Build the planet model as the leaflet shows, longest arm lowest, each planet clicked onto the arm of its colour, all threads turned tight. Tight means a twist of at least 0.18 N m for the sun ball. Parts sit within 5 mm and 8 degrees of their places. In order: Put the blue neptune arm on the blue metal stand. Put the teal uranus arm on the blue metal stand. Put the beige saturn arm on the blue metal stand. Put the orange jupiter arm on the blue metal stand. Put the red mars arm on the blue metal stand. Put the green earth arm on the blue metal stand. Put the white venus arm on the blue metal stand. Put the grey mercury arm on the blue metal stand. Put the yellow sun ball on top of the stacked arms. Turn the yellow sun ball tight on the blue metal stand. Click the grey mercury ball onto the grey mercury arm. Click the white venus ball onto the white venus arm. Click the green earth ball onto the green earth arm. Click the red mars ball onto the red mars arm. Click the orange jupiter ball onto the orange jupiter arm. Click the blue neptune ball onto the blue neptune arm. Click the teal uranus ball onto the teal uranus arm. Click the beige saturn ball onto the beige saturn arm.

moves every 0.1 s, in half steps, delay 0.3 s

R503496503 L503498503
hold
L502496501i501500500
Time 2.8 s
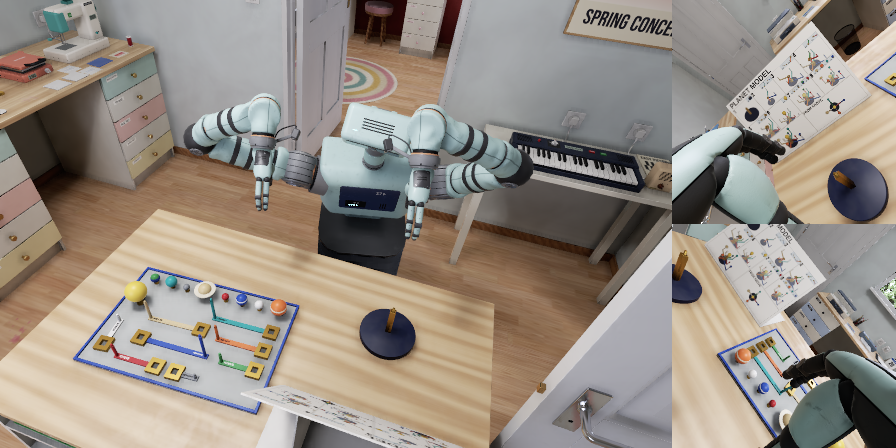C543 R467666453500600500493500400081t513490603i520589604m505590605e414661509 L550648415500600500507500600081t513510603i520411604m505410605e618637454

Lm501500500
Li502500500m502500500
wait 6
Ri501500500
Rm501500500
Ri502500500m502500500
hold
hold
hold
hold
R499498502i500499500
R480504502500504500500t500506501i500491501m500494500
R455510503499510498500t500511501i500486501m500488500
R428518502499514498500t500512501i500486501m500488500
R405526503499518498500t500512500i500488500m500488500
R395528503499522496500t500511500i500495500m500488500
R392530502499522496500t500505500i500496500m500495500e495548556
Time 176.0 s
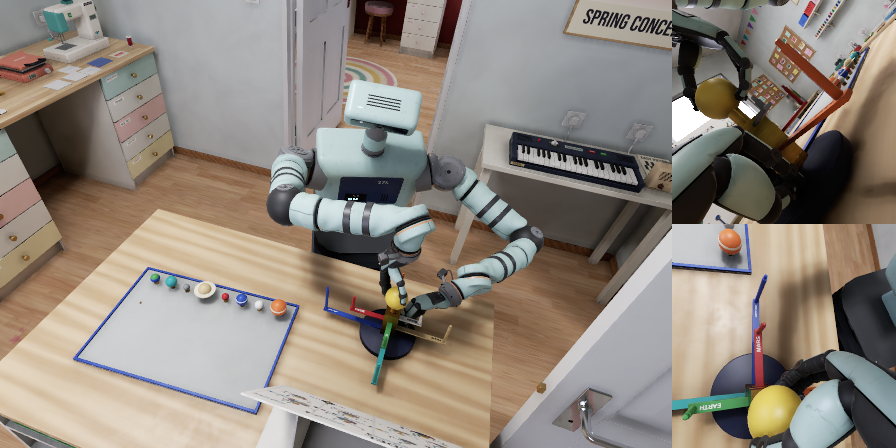C543 R546687391517581444475558578044t513511604i520567605m506568605e482651426 L558718397450583476575555536000t513459599i522459605m504460603e654703460

R509498492500606498500e533472517
R507498491500606498500t498508499i499493499e528488509
R504496489500604500500e524514498
R504498487500604500500e519520495
R502498486498604500500e516522497
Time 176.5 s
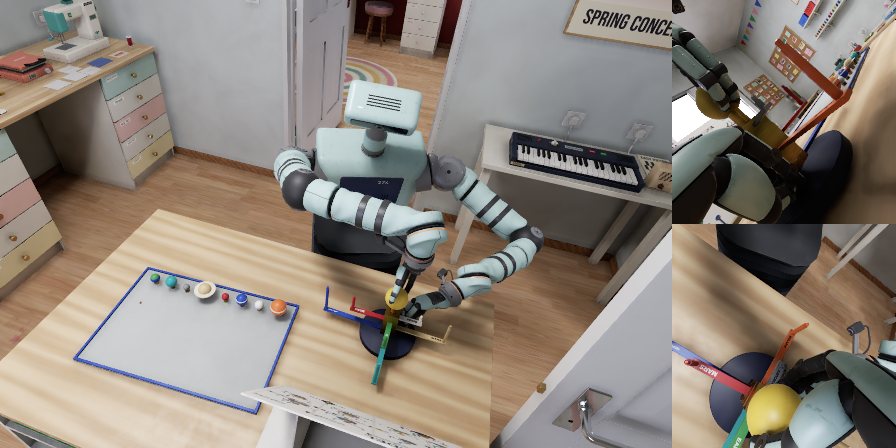C543 R547687391462581456553558562044t515511604i521567605m505568605e490643430 L558718397450583476575555536000t513460598i522459605m504460603e654703460

R498498486498606500500e507520495
R496498487498606500500e503514495 Li499502499
R494498487498604500500t496509499e500504498
R490498488498604500500m501495499e488500500
R488496490500606498500e484492499
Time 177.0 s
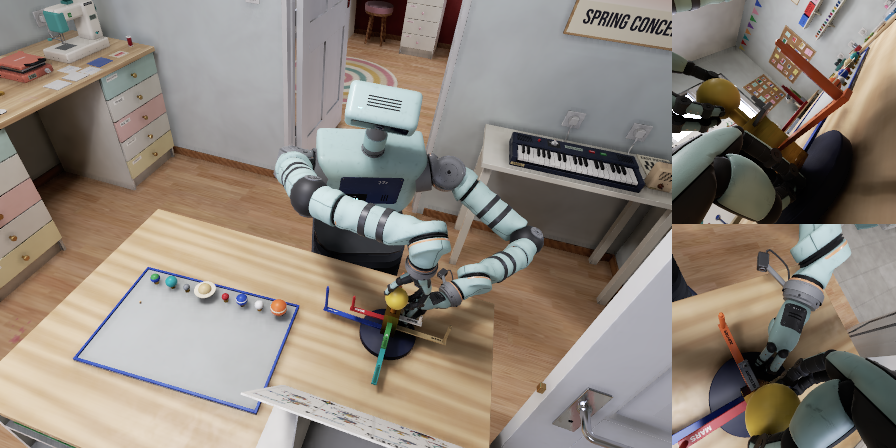C543 R547687391442581509580558489044t515510604i522567605m505567605e495646429 L558718397450583476575555536000t513460598i522459605m504460603e654703460

R488496490500606500500e480496501
R486498492500604500500e476490500
R485496494500604500500
R486496498500604500500e474482504
R488498500500606500500t502511499i499495500e477480506
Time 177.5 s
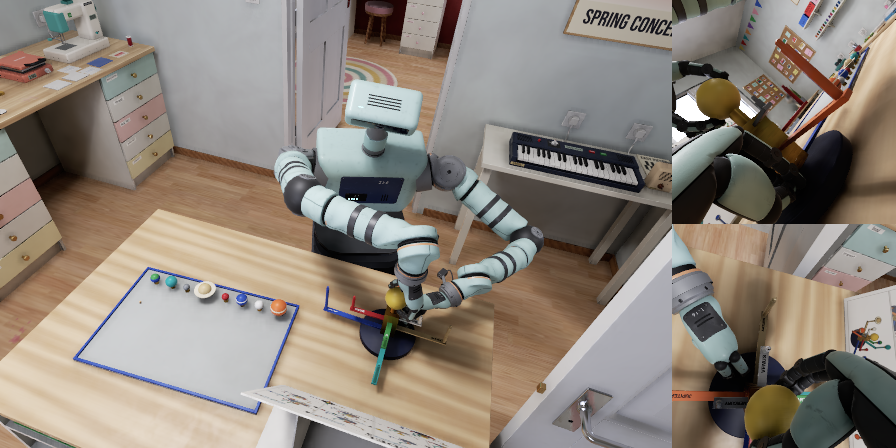C543 R547687390476581553534558426044t511509604i521566605m506566605e491645429 L558718397450583476575555536000t513460598i522459605m504460603e654703460

R488498500500606500500e480474512
R489496504500606502500t504511499i499496500e482478511
R489496506502602502500
R490498504502590500500t505511499
R494498503500578500500
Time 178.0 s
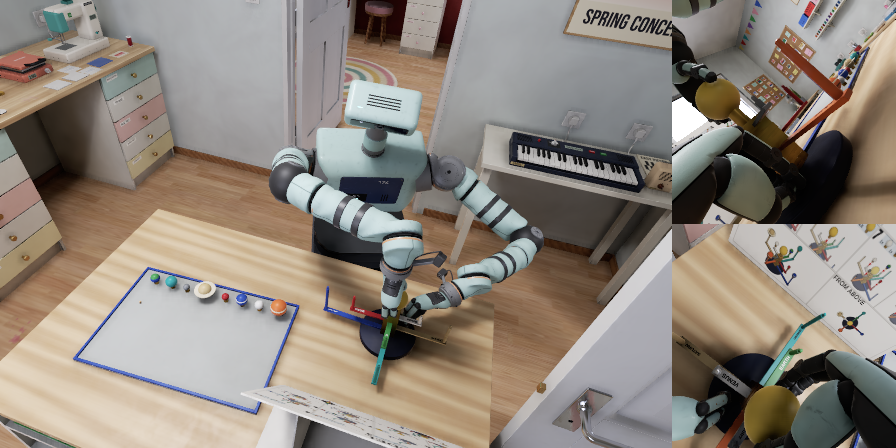C543 R546687390532582548456558432044t509509604i521565605m506566605e483639431 L558718397450583476575555536000t513460599i521459605m504460603e654703460

R494496503500558500500
R496496501502538500500
R498498498502518500500t506511499m499496499
hold
R496498499500500500500
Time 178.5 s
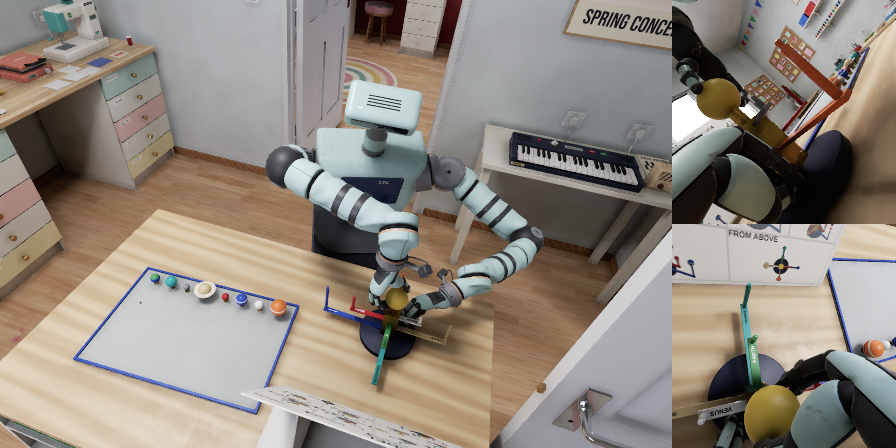C543 R546687391556581514421558480044t510510604i520566605m506566605e481631436 L558718397450583476575555536000t513460598i521459605m504460603e654703460

hold
hold
Rt504508500i499496500m500497500
R497498496t501503500i500499500m500499500
R497498496500494500500t500499500i500501500m500501500
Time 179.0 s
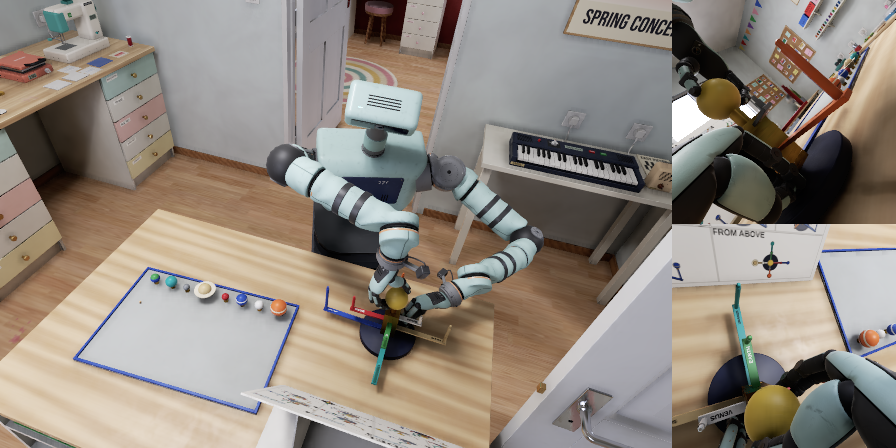C543 R546687391557582512420558483044t511509604i520566605m505566605e482631436 L558718397450583476575555536000t513460598i522459605m504460603e654703460

R497498496502488500500t500499500i500501500m500501500
R497498496502478500500t500498500i500502500m500502500
R499498496500464500500t500498500i500503500m500503500
R499498496500446498500t500495500i500507500m500507500
R501500496500428498500t501496500
R503500493500410500500t501498500m501504500
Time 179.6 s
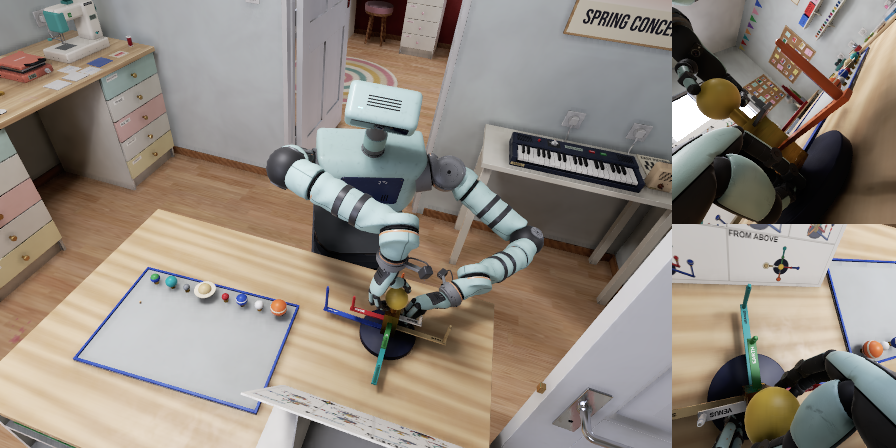C543 R546687390554582519423558473048t511507604i520568606m504568605e482632435 L558718397450583476575555536000t513460598i521459605m504460603e654703460

R505500493500400500500
R505500495500396500500t501501500
R506500497500396500500
R508498499500396500500
R508498501500394500500
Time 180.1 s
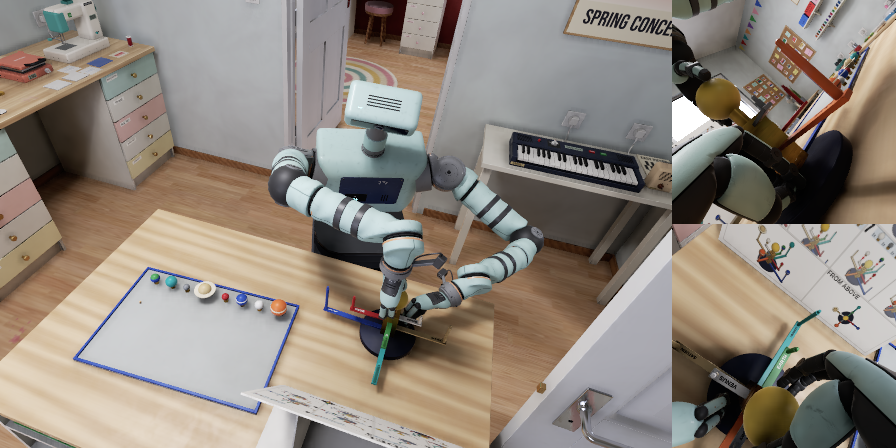C543 R546687390524582553465558426058t512503604i520574606m505574605e483640430 L558718397450583476575555536000t513460599i521459605m504460603e654703460

R507500503502394500500
R505500505502396500500 Lm500499502
R505500507500396498500
R503500508500394498500
R501498508500394500500 Li499502500
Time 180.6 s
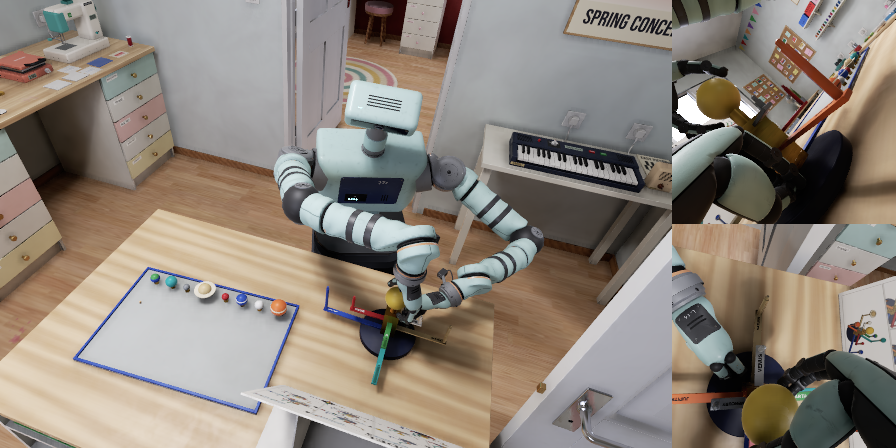C543 R547687390468581549544558432057t512504604i520574606m505574605e491650427 L558718397450583476575555536000t513460599i522459605m504460603e654703460

R501498508500396502500
R499500508500396502500
R498500511500396500500
R495500509502396500500
R493498507502394500500
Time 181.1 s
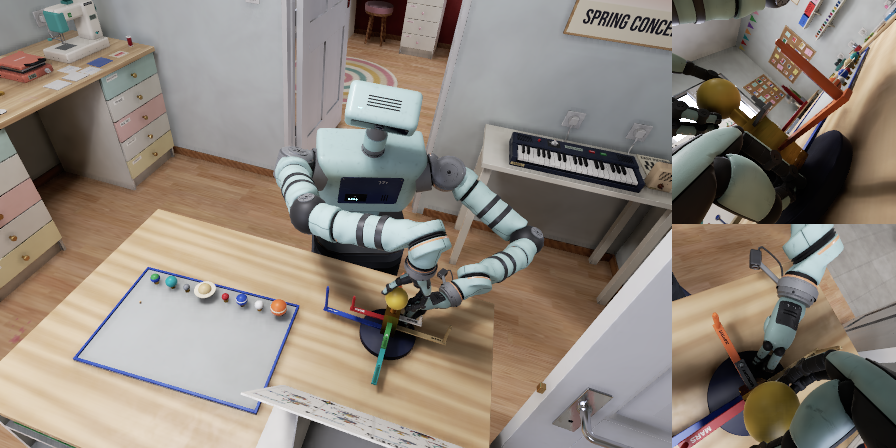C543 R547687390442581499581558501057t512504604i520574606m505574605e495656426 L558718397450583476575555536000t513460599i522459605m504460603e654703460

R491498508500396500500e487510494
R489498506500396502500e475494498
R489500504500396502500e473490498
R490500502500396500500e473494498
R490498500502396500500e470492501 Li499501499
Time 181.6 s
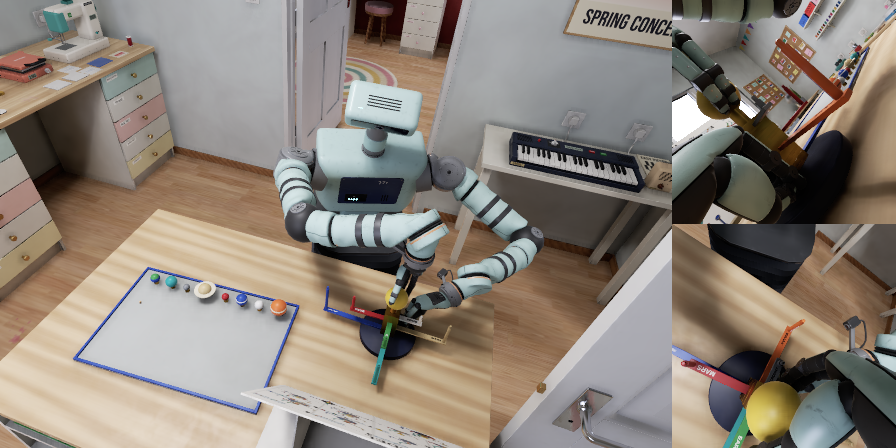C543 R547687391470581450543558569057t512504604i520574606m505574605e492662424 L558718397450583476575555536000t513460599i521459605m504460603e654703460

R490498500502394500500e472492501
R489500498500394500500e475496498
R489500496500398500500e476496500
R491498493500408500500e480496501 Lt496504501
R493496495500424500500e490498500
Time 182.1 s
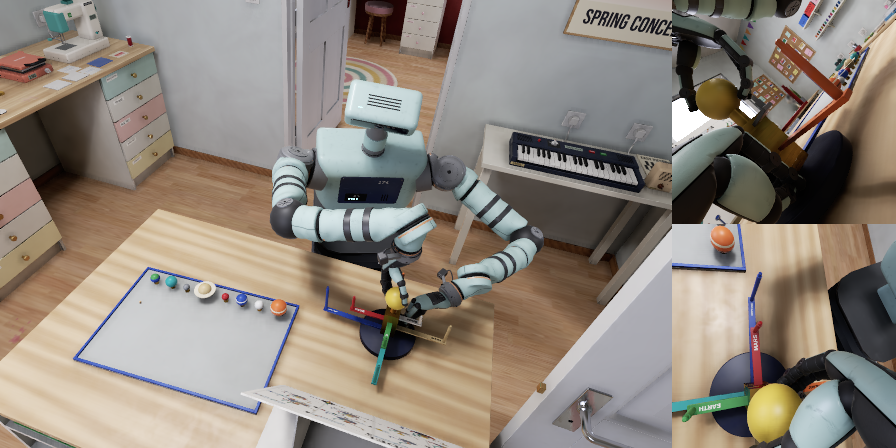C543 R546687391526581448464558573057t512504604i520574606m505574605e484659424 L558718397450583476575555536000t512461599i521460605m504460603e654703460

R495500497500444500500 Lt495504501i501500500
R497500496500462500500
R498498498500480500500
Li500499500m500498502
hold
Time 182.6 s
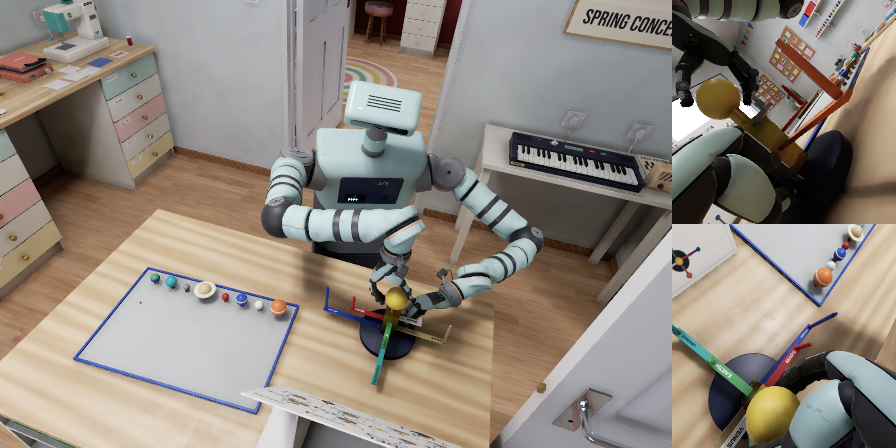C543 R546687391554581478425558531057t512504604i520574606m505574605e479659424 L558718397450583476575555536000t512461599i521460605m504460603e654703460

Lt495504500
Rt500503500i500498500m500497500
R500498498500502500500t500506500i500496500m500495500
R500500500500504500500
R498500500500506500500t500505500i500496500m500495500 Lt495503501
R498500500500510500500t501500500i500496500m500495500
R498498502500522500500i500495500m500495500
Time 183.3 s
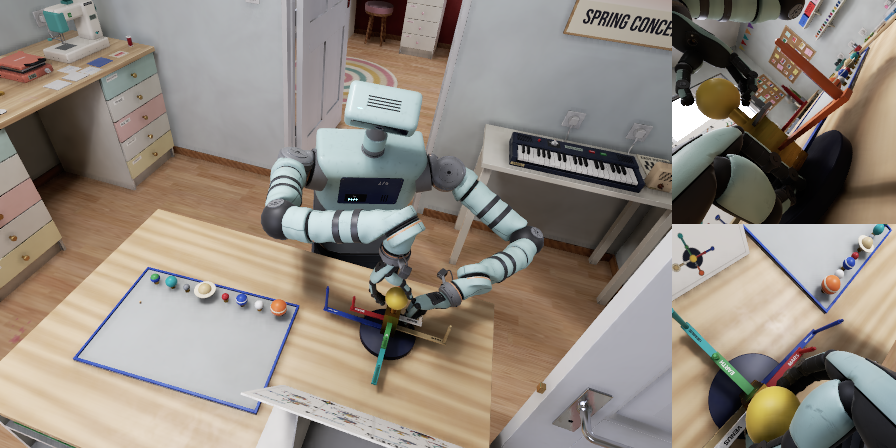C543 R546687391555582481423558527053t512506604i520573606m505572605e479660424 L558718397450583476575555536000t512462598i521460605m504460603e654703460

R500498502500536500500t501500500i500495500m500500499
R503498504500554500500i500495500m500501500
R503498506500572500500t500503500i500499499m500498499 Li501499501m500498503
R505498505500588500500t500507500i499497500m500495500
R509498505500598500500t500510499i499496499m500493499
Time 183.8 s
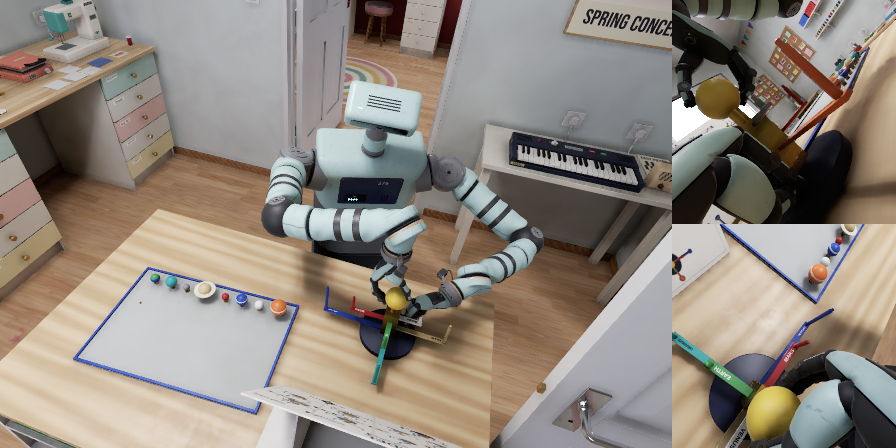C543 R546687391550582471429558540047t513507604i520567606m505568606e479658424 L558718397450583476575555536000t512462598i521461605m504460603e654703460

R509498503500604498500t500511500i499494500m500493499
R510498500500604498500t500509499i499494499
R510498498500604500500m499492498
R509498494500604500500
R509498492500606498500t499508499
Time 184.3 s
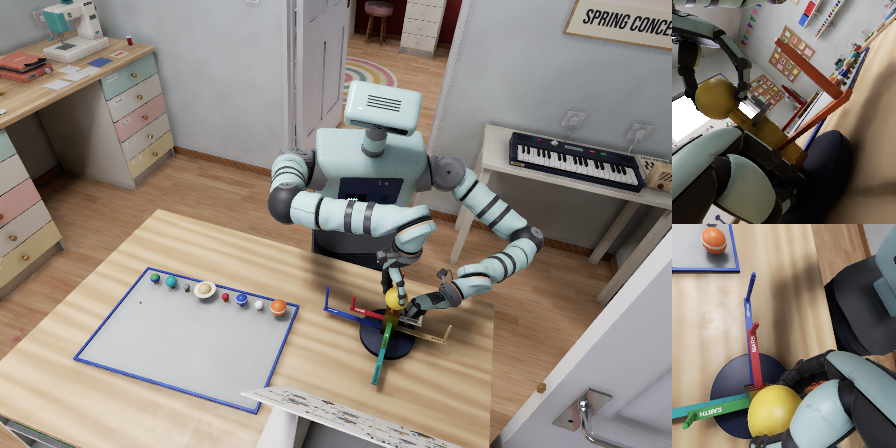C543 R546687391511581443484558580044t513511604i520567605m506568605e483649427 L558718397450583476575555536000t512462598i522460605m504460603e654703460

R507498491500606498500
R506498489500604500500e529506501 Li499501500
R504498487498604500500t497508499i499493499e519518495
R500498486498604498500e513524492
R498498486498604498500t495508499m500493499e507518493
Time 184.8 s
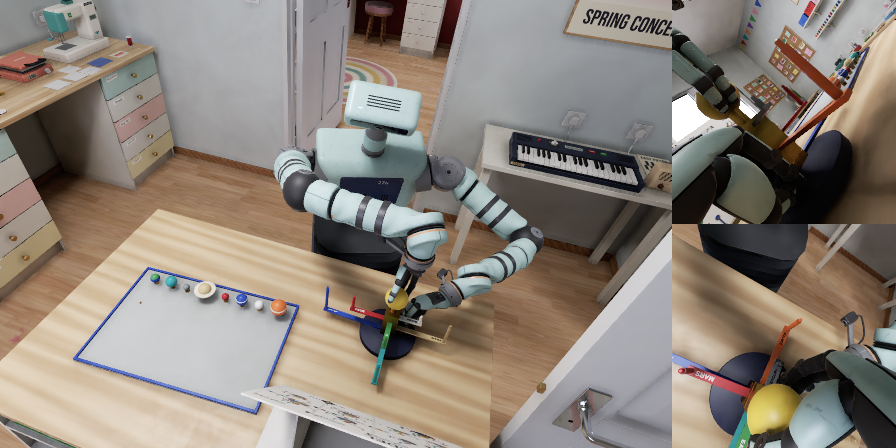C543 R547687391454581465564558550044t515511604i521567605m505568605e493643430 L558718397450583476575555536000t512462598i522459605m504460603e654703460

R496498487500606500500e506506499
R493498485500606500500e502506498
R492498487498604500500e493502497
R488498488498604500500e486496498 Lm500499502
R486496490500606500500e480494499
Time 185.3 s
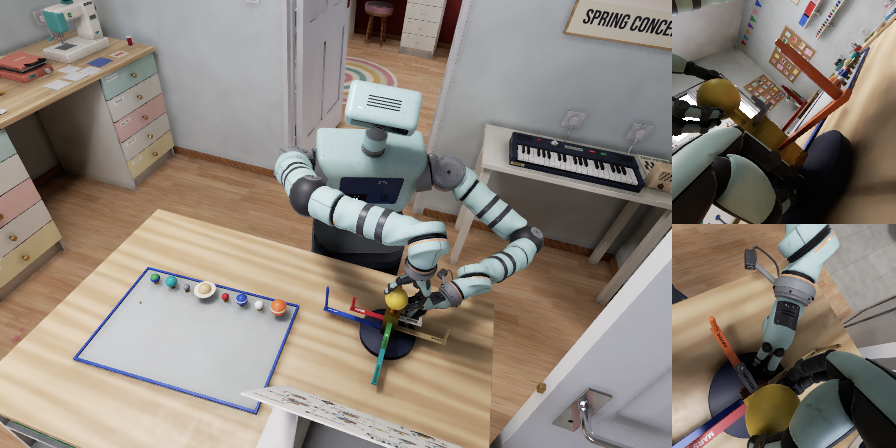C543 R547687391444581514579558481044t515510604i521566605m505567605e495646429 L558718397450583476575555536000t512462598i521460605m504460603e654703460

R485496492500606500500e476492500
R483496493500604500500 Li499502499
R483496497500604500500
R484496499500604500500e473482507
R484496501500604500500t498511499i499496500m500495499
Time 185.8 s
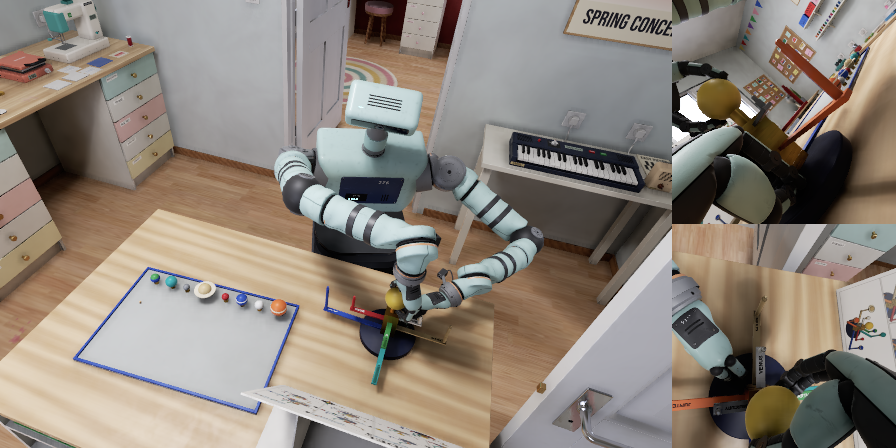C543 R547687390482581555526558423044t513509604i521566605m506567605e489644429 L558718397450583476575556536000t512462598i521460605m504460603e654703460

R484496503500606502500e481480509
R487496506500604502500
R489496506500592500500
R491496506502576500500
R493498505502556500500
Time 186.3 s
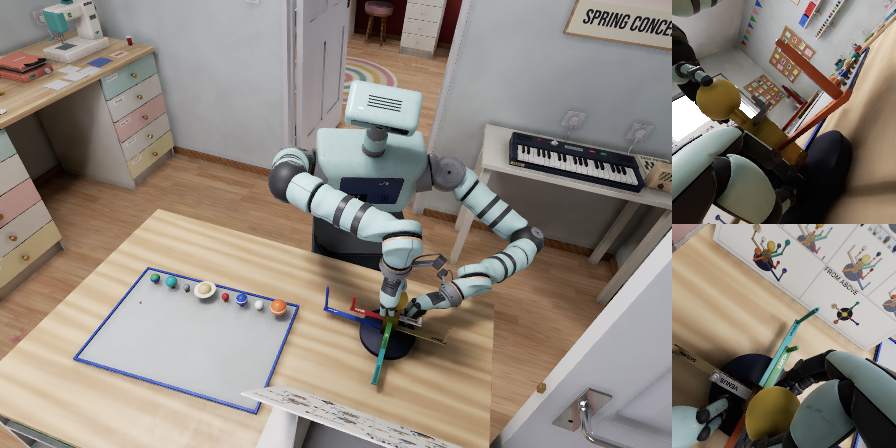C543 R546687390537582545449558436044t512509604i521565605m506567605e482638432 L558718397450583476575555536000t512462598i521460605m504460603e654703460

R495498505500536500500
R494496503500518500500t501510499
Lt495503502
hold
hold
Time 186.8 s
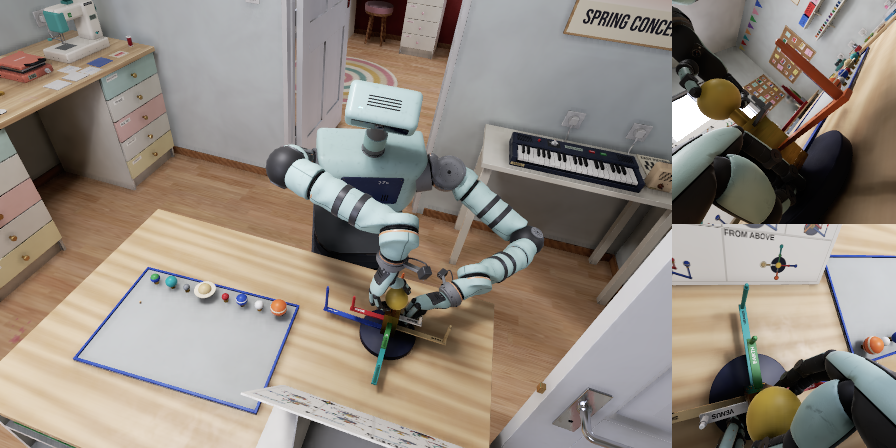C543 R546687390556581513421558480044t511510604i521566605m506567605e481631436 L558718397450583476575555536000t512462598i521460605m504460603e654703460

Rt501505500i499498500m500497500 Lt495503501
Rt499500500i500499500m500499500
R496498501502494500500t500499500i500501500m500501500
R496498501502490500500t500498500i500502500m500502500
R498498498500478500500t500498500i500503500m500503500
R499498496500464500500t500498500i500503500m500503500
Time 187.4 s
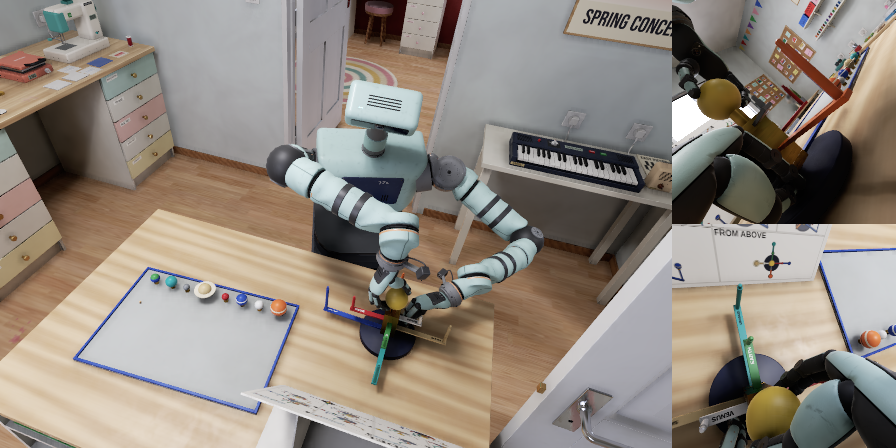C543 R546687391557582512420558482045t512509605i521566605m506567606e481631436 L558718397450583476575555536000t512462599i521460605m504460603e654703460

R499500496500446500500t500496500i500507500m500505500
R501500494500428500500t501497500
R503498493500412500500t501498500i499504500
R505498493500400498500t501500500
R505500495500396498500
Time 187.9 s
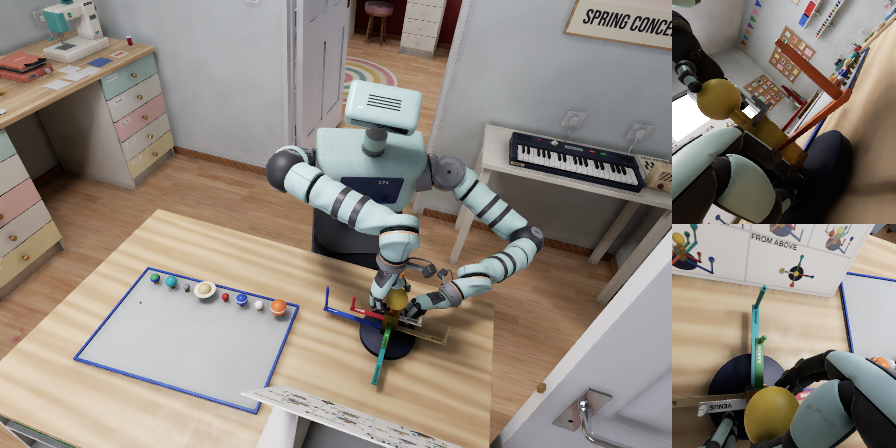C543 R546687391550582528428558461052t512506605i521570606m506571605e481634434 L558718397450583476575555536000t512462599i521460605m504460603e654703460

R506500497500396500500
R508500499500396500500
R508500501500396500500
R507500503500394500500 Lm500498502
R505498505500394500500
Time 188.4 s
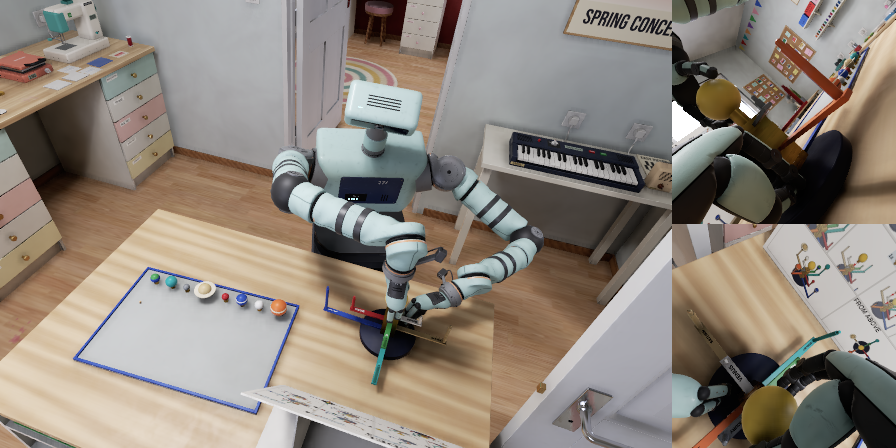C543 R546687390507582557489558419057t513504605i520574605m506574605e485645429 L558718397450583476575555536000t512462599i521460605m504460603e654703460

R505498505500396500500
R503500508502396500500 Lt496504500
R502500510502394500500
R502498510500394500500
R499500508500396500500
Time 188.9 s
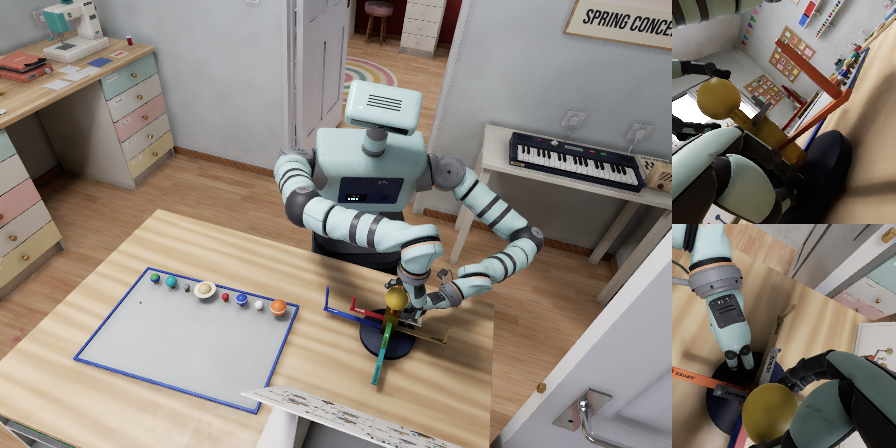C543 R547687390455582537562558447057t513504605i520574605m506574605e493653426 L558718397450583476575555536000t512462599i521460605m504460603e654703460

R497500509500396500500
R493498509500396502500
R493498509500396502500
R491498508500394500500e487512494
R491498506500396500500e475496498
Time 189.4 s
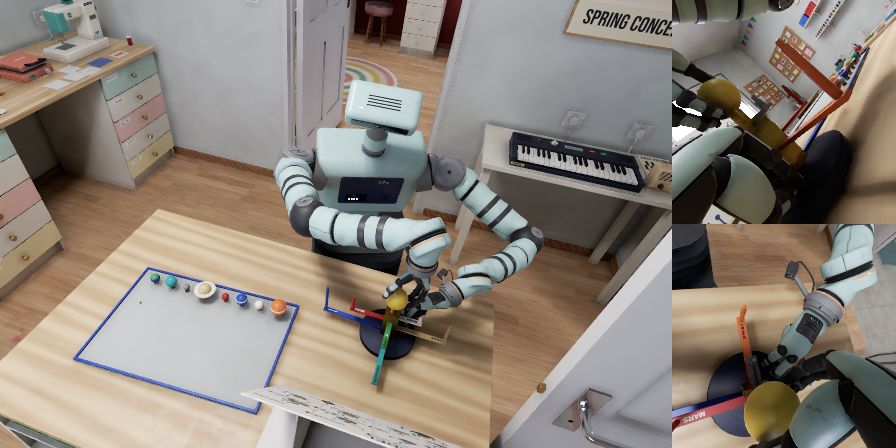C543 R547687391445582482578558525057t513504605i520574605m506574605e494659425 L558718397450583476575555536000t512462598i521460605m504460603e654703460

R489500504502396502500e475490498 Lt496502501
R488498502502396502500e475494498
R490500500500396500500e471494499
R489498498500396500500e472494501
R488498498500394500500e475496498
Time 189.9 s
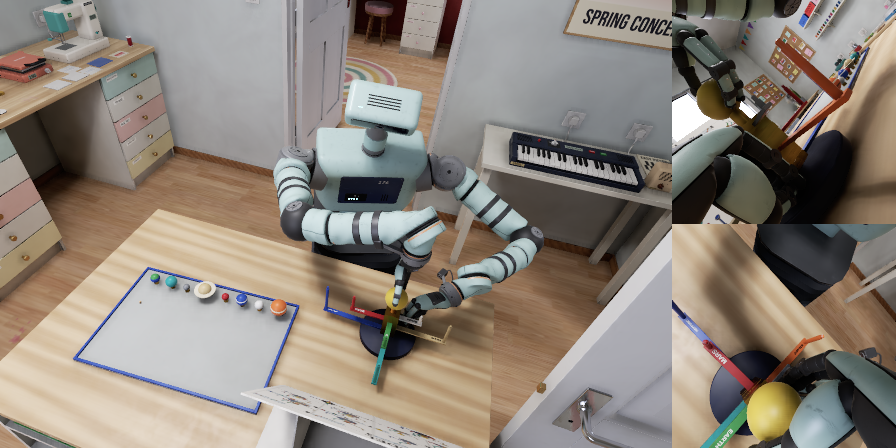C543 R547687391486581443520558579057t513504605i520574605m506574605e489661424 L558718397450583476575555536000t512463598i521460605m504460603e654703460

R489500496502396500500e476496500
R493500493502408500500e484496501
R495498495500424500500e488496502
R495498497500444500500
R495498497500462500500e498506498
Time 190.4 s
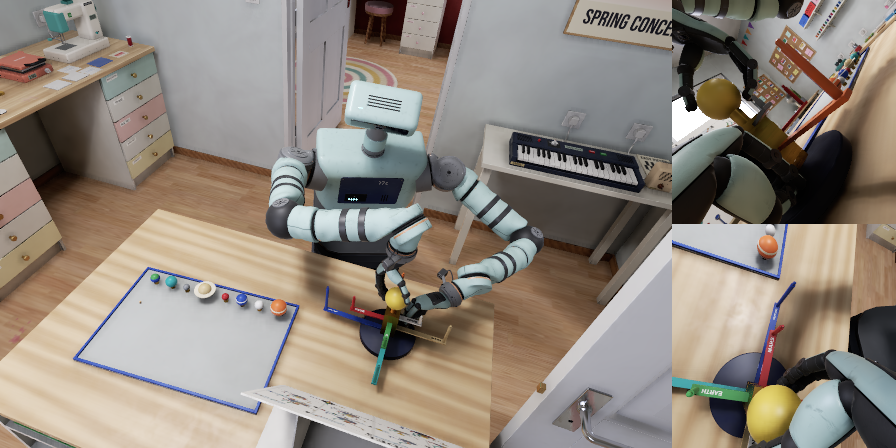C543 R546687391540581458444558559057t513504605i520574605m506574605e481659424 L558719397450583476575555536000t512462598i521460605m504460603e654703460

R496498499500482500500
hold
R498498500
R498500500500500500500
Rt500503500i500498500m500497500
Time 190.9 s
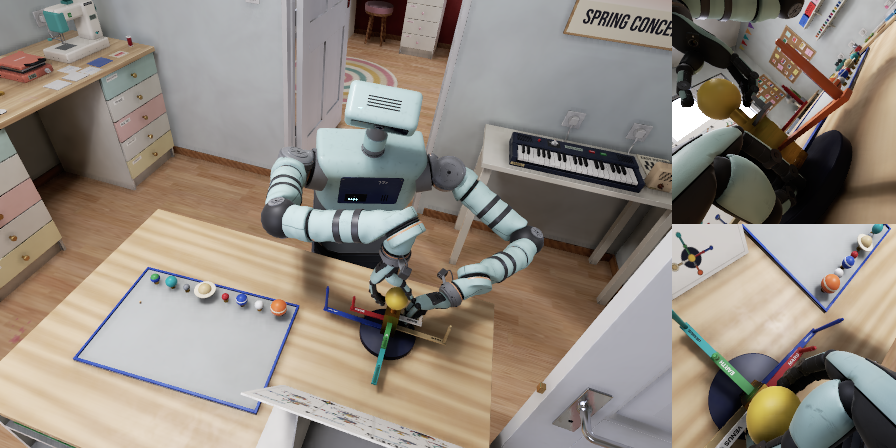C543 R546687391554582481423558528057t513504605i520574605m506574605e479659424 L558719397450583476575555536000t512463598i521460605m504460603e654703460

Rt500505500i500496500m500495500
R498500500500502500500i500496500
R498500500500506500500t500505500i500496500m500495500
R500498500500512498500t499500500i500496500m500495500
R500498500500522498500t500499500i500495500m500495500 Lm500499502
R498500502500534500500i500495500m499499500
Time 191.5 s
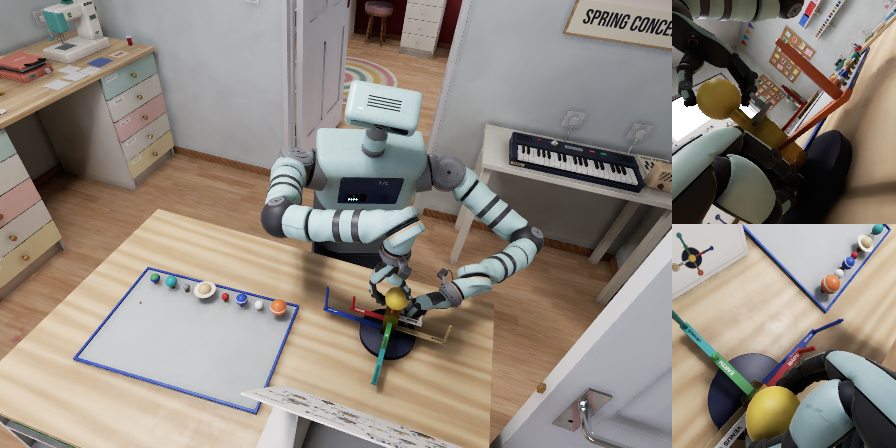C543 R546687391554582480423558528050t513508605i520571605m506570605e479659424 L558719397450583476575555536000t512463598i521460605m504460603e654703460

R501498504500554500500t500502500i500499500m499498499
R505498505500574500500t501507500i500499500m499497499
R507498505500588500500t501512499i500497499m500494498
R507498503500598500500i499495499m500494499
R507498503500604500500t501511499i499493499m500492499
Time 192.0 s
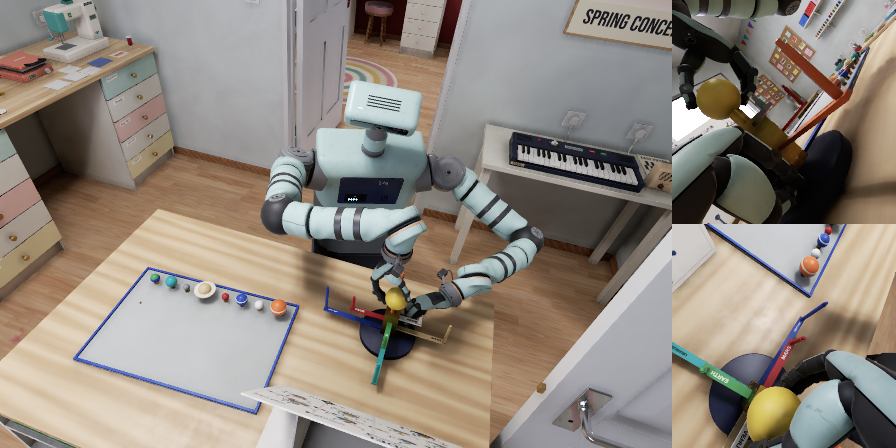C543 R546687391547581465434558548048t512507605i520567606m505568606e479656425 L558718397450583476575555536000t512463598i521460605m504460603e654703460

R506498501500606500500t500509499
R508498499500604498500
R508498497500604498500
R507498493500604500500
R507498491500604500500
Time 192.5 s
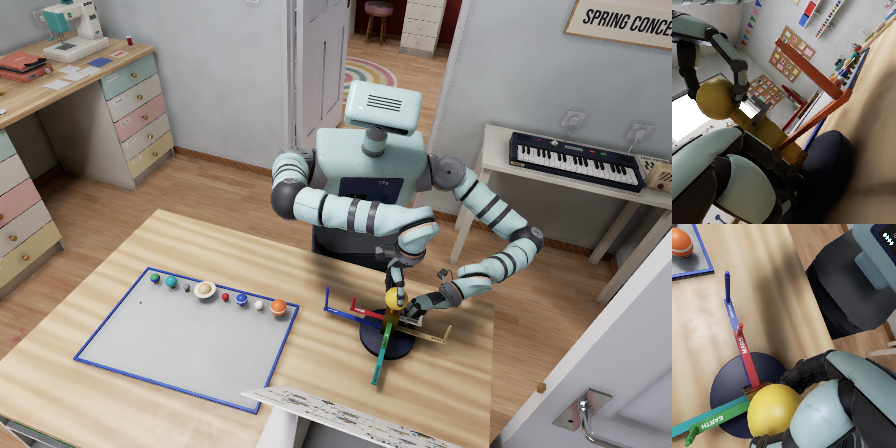C543 R546687391499581442500558581044t513511604i520567605m505568605e485647428 L558718397450583476575555536000t512463598i521460605m504460603e654703460

R504496489500604498500e524510498
R502498488498606498500e517522491
R500498488498606500500e513524496 Lt496502501
R498498488500604500500t496510499e511518494
R496498487500604500500e505516495
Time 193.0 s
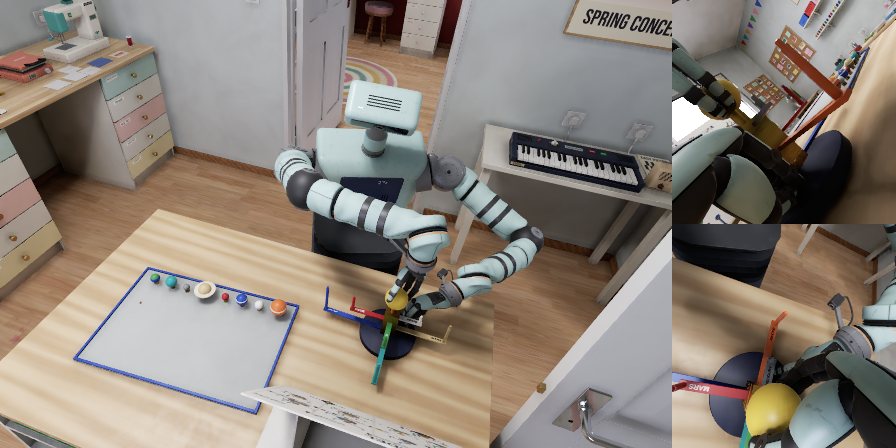C543 R547687391451582469569558544044t515511605i521567605m506568606e493643430 L558718397450583476575555536000t512463598i521460605m504460603e654703460

R494498487498604500500e500504498
R492498489498604500500e493500497
R488496490500604500500e486498498 Lm500499502
R486496490500604500500e482494499
R486496492500606500500e478486502
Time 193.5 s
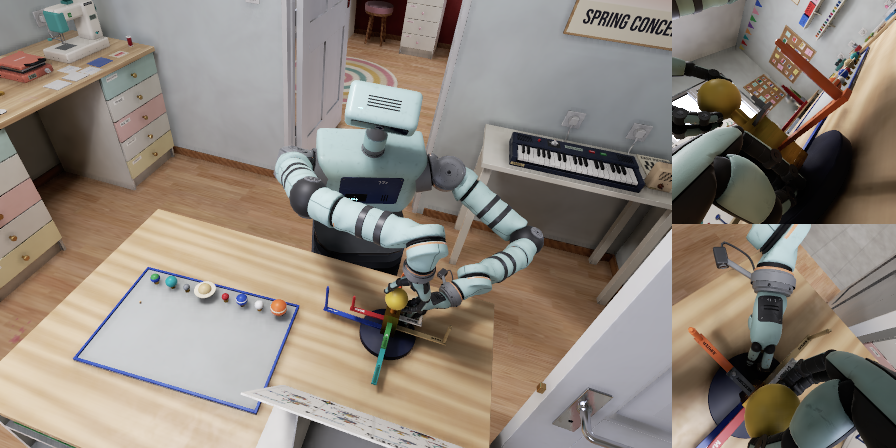C543 R547688390447581525574558465044t514509605i521566605m506566605e494647429 L558718397450583476575555536000t512463599i521460605m504459603e654703460

R485496494500606500500e478482504
R485496496500604500500e473482507 Lt496502500
R486496498500604502500e477478510
R486496500500604502500t500512499i499496500m500495499e477480510
R487496504500604500500e480476512
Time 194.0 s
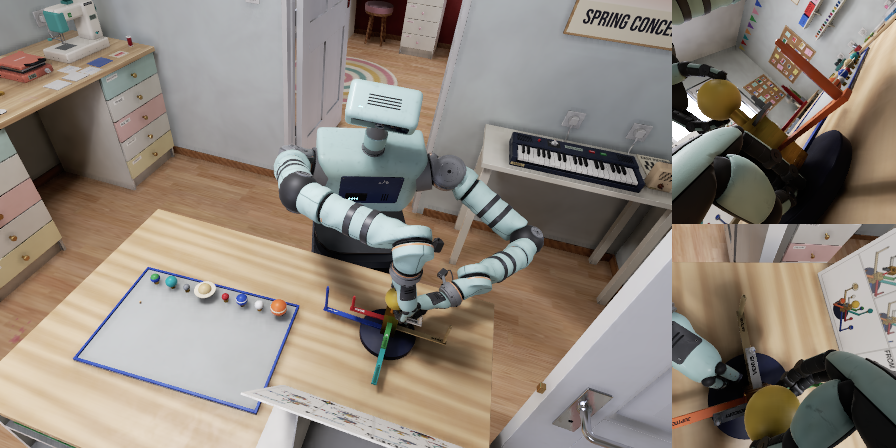C543 R547688390493581558510558419044t512509605i520566605m505566606e488643429 L558718397450583476575555536000t512463599i521460605m504460603e654703460

R487498506500602500500t502512499
R489498506502592500500
R491496506502578500500
R495496505502556502500
R496498503500536500500
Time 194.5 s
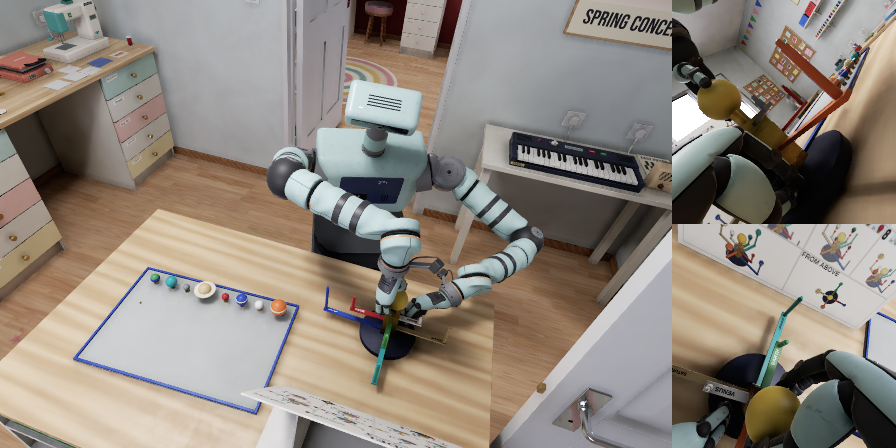C543 R546688390545582537438558447044t510509605i520566605m505566606e482635433 L558718397450583476575555536000t511463599i521460605m504460603e654703460

R496498501500518500500
Rt503512499m500494498
hold
hold
Rt502506500i500498500m500497500
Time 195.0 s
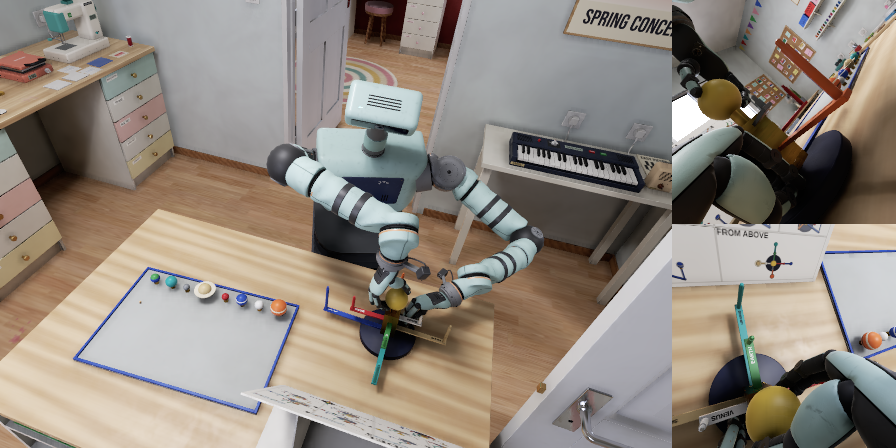C543 R546688391556582512420558482044t511509605i520566606m505567606e482630436 L558718397450583476575555536000t511463599i521460605m504460603e654703460

Rt499500500i500499500m500500501 Lm500498503
R496498499500496500500t500499500i500501500m500501500
R496498499500490500500t500498500i500502500m500502500
R498498498502480500500t500498500i500503500m500502500
R500498498502466498500t500498500i500503500m500503500
R499500496500446498500t500495500i500507500m500506500
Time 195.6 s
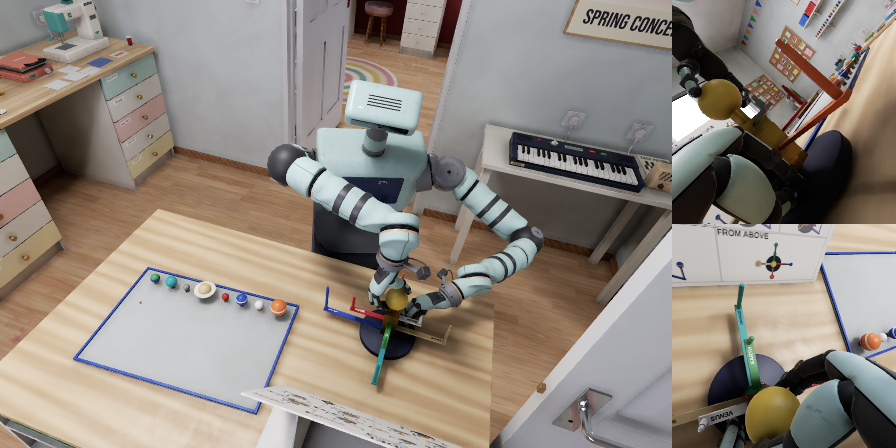C543 R546687391556582514421557480047t511508605i520567606m505568606e482630436 L558718397450583476575555536000t511464599i521460605m504460603e654703460

R499498494500428500500t501497500
R503498493500412500500t502499500 Lt497502500
R505500493500400500500 Lm499498503
R505500495500396500500
R508500497500396498500
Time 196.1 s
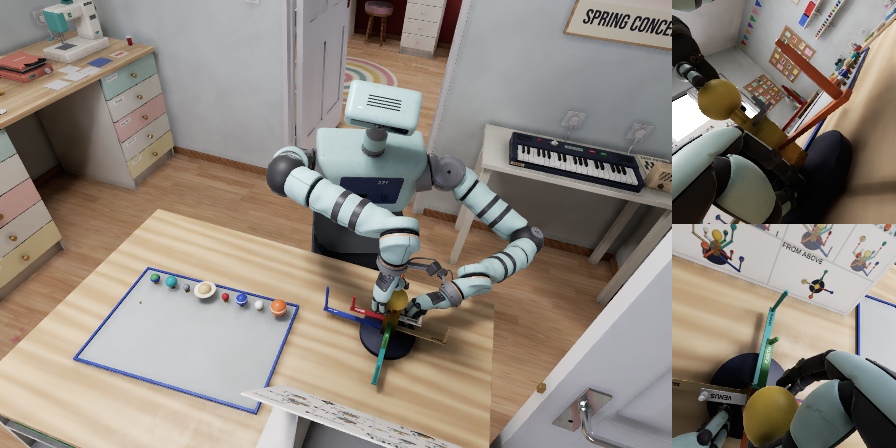C543 R546687390542582539440558445058t511503605i520574606m506574606e482635433 L558718397450583476575555536000t511464599i521460605m504460603e654703460

R508500499500396498500
R506500501500394500500
R507500503500394500500
R507500503502396500500 Li499500500
R505500505502396500500 Lm500498502
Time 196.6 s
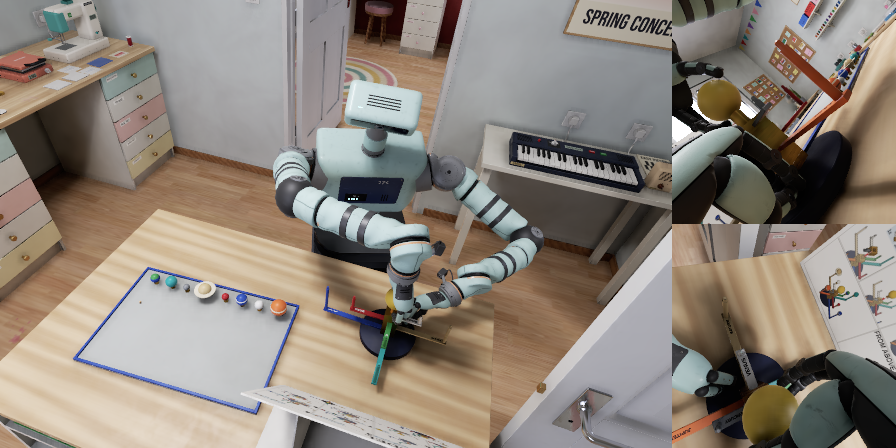C543 R546687390490582557514558419058t513504605i520575606m506574606e487646428 L558718397450583476575555536000t511464599i521461604m503460603e654703460

R503500508500394500500
R501498508500394500500
R499498508500396500500
R499500508500396500500
R497500509500396500500
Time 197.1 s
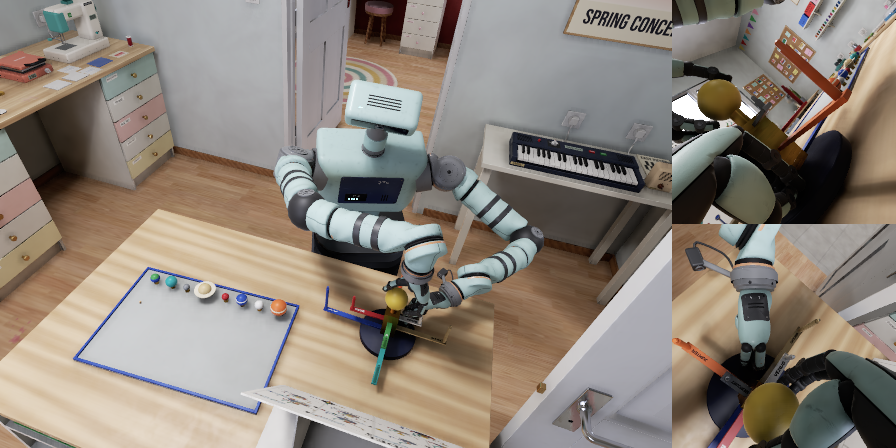C543 R547687390446582522575558469058t513504605i520575606m506574606e494654426 L558718397450583476575555536000t511464598i520460605m503460603e654703460

R495500509500394502500 Lt497500501
R493498509500396502500
R491498508502396500500e489514494
R489500504502396500500e475500498
R489500504500396500500e471492499
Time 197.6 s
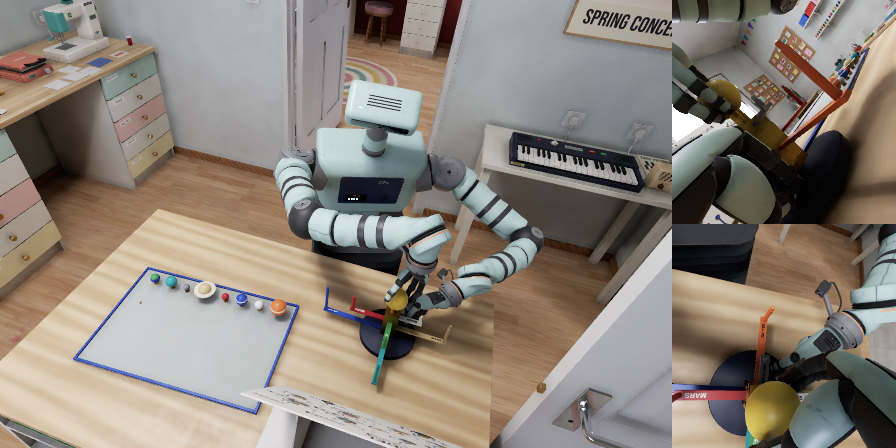C543 R547687391453581466566558547058t513504605i520575606m506574606e494660425 L558718397450583476575555536000t510464599i520460605m504459603e654703460

R488498502500396500500e473492498 Lt498501500
R488500500500396502500e473492498
R489498498500396502500e474492500 Lt499494499i499503499m500502501
R489498498502394500500e476496500 Lt501487496i498506497m500505498
R489498494502396500500e480498499 Lt502485496i497507497m500506498
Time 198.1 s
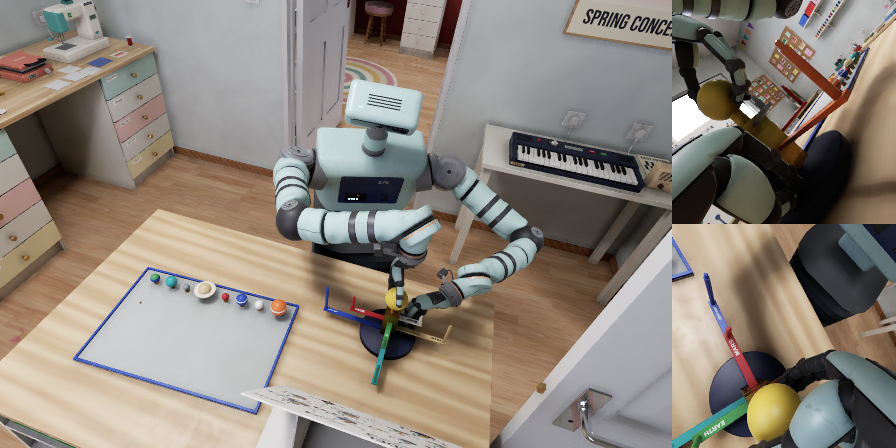C543 R546687391503581442496558581058t513504605i520575606m506574606e487661424 L559718397450583476575555536000t510464599i520460605m504459603e654703460

R491500493500408500500e480494501
R495500495500424500500e488502500 Lt502488496m501506498
R495498495500444500500 Lt502489496
R497500496500462500500e494504501 Lt502492497i499505498m502505499
R498498498500482500500 Lt501500500i501501500m502501501
